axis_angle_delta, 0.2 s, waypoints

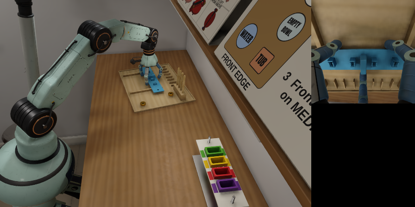R 433 431 28, 0 0 -100, 34 94 0, 95, tips 0 -56 146, 48 28 147, -48 28 147. Base. Camera 319 -726 756, 10 78 -62, 99 -13 0

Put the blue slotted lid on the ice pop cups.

position: 0.0 0.0 -0.3; gripper: 9.6; thumb: 0.0 0.0 0.0; index: 0.0 0.0 0.0; middle: 0.0 0.0 0.0
